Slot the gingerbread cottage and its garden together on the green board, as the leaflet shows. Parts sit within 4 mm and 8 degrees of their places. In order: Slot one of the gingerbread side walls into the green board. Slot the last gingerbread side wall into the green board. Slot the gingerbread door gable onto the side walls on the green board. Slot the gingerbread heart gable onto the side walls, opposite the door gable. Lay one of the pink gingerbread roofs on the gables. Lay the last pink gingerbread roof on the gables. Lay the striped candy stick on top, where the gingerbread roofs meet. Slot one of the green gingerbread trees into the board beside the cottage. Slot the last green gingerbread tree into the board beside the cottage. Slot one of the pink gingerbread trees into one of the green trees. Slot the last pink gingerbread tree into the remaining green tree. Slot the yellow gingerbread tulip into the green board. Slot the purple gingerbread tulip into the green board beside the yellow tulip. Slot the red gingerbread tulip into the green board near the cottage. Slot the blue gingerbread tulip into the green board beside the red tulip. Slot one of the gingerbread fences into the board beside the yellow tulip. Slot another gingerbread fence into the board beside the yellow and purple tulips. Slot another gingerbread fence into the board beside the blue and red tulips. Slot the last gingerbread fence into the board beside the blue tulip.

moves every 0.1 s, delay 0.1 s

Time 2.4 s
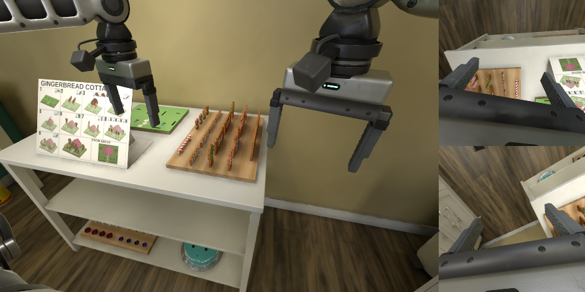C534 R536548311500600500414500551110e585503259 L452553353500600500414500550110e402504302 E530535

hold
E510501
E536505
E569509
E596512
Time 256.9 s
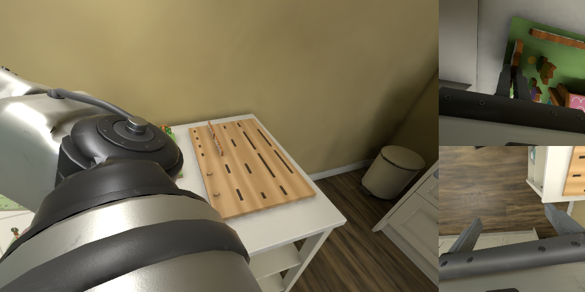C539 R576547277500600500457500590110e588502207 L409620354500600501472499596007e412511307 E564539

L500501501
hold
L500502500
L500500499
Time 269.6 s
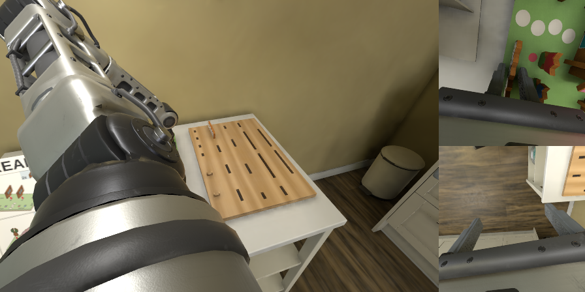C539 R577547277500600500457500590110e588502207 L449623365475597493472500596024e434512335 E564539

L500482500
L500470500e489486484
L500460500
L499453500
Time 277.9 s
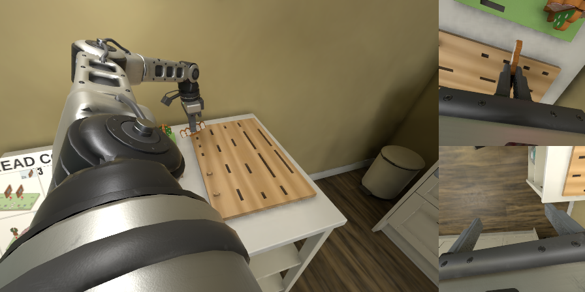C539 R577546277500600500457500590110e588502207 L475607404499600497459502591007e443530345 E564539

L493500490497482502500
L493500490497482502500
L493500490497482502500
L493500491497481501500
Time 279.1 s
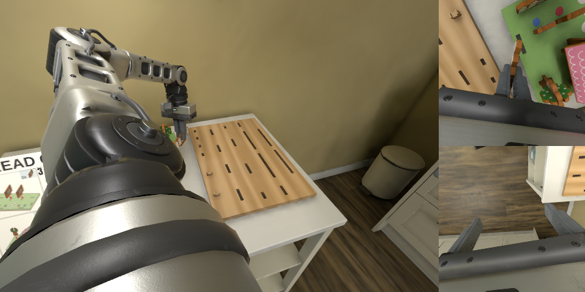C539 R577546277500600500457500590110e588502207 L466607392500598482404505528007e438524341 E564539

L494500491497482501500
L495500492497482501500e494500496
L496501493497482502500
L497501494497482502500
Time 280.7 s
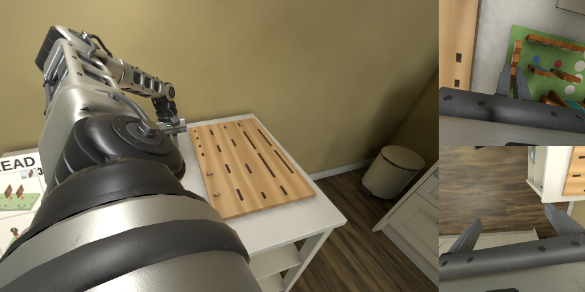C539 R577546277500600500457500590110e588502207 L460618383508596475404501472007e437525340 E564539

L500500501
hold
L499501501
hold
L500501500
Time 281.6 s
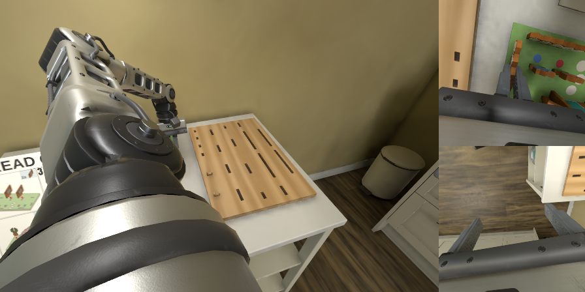C539 R577546277500600500457500590110e588502207 L460620384507597475404500471007e438526341 E564539

L500505500
L500504500
L500504500
L500504500
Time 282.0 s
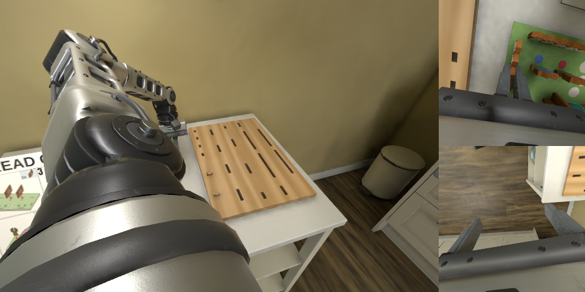C539 R577546277500600500457500590110e588502207 L460622384508597475404500472007e438527342 E564539

hold
hold
hold
L500501500500500500517
hold
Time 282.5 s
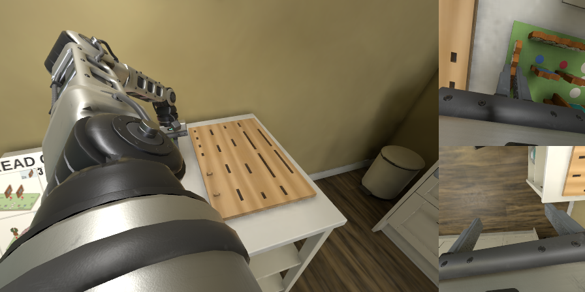C539 R577546277500600500457500590110e588502207 L460622384508597475404500472007e439527342 E564539

hold
hold
L499494500
L499483500
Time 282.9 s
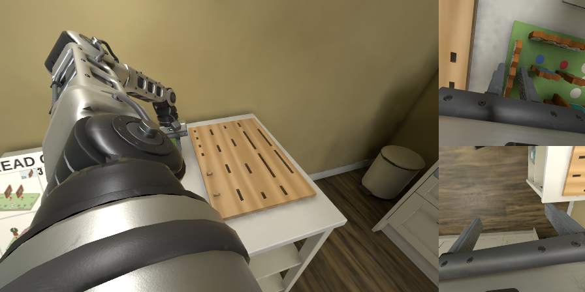C539 R577546277500600500457500590110e588502207 L460622384508597475404500472024e438526342 E564539

L499472501
L497464501
L494459504
L490458507
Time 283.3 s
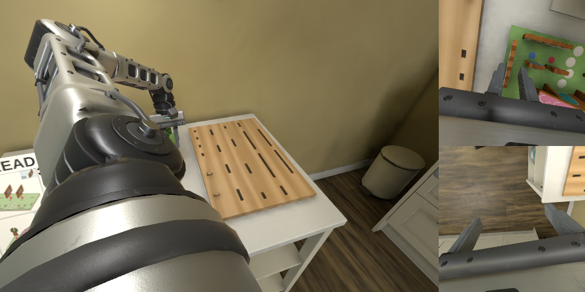C539 R577546277500600500457500590110e588502207 L459606385508597475404500472024e434521337 E564539

L487458509500500500540
L486458509500500500540
L486457509499500500535
L487458509
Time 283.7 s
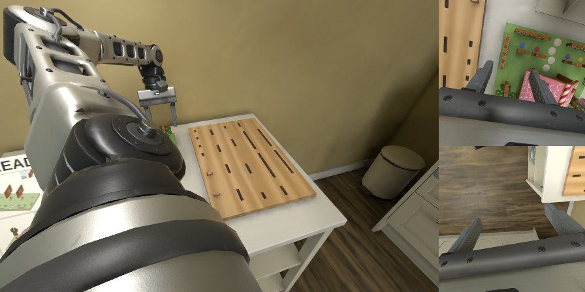C539 R577546277500600500457500590110e588502207 L453587389508597475404500472080e431517335 E564539

L487461509500500500500
L489465508
L491472506
L494482504
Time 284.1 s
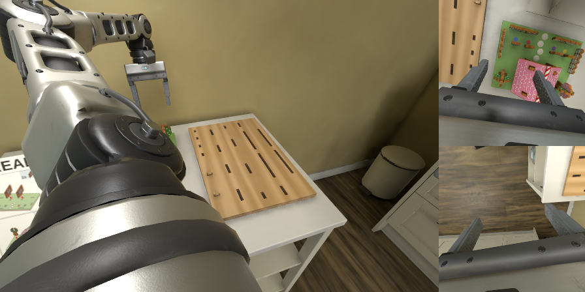C539 R577546277500600500457500590110e588502207 L448572392508597475404501472080e432515335 E564539

L497490502
L499496501
hold
hold
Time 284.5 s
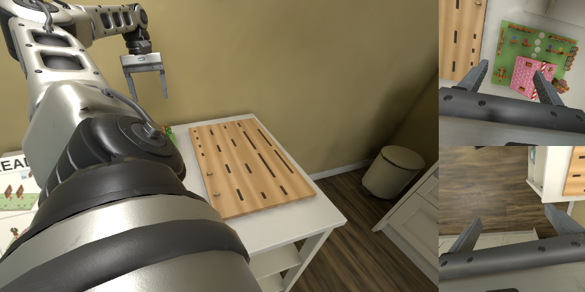C539 R577546277500600500457500590110e588502207 L447569393508597475404500472080e433515335 E564539

hold
hold
hold
hold
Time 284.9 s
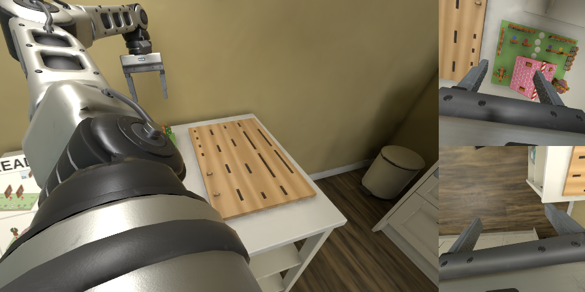C539 R577546277500600500457500590110e588502207 L447569393508597475404500472080e433515335 E564539

hold
hold
hold
hold
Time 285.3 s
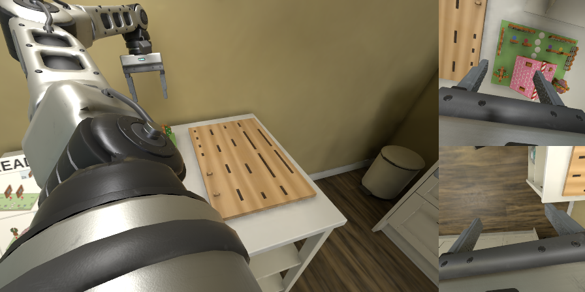C539 R577546277500600500457500590110e588502207 L447569393508597475404500472080e433515335 E564539

done
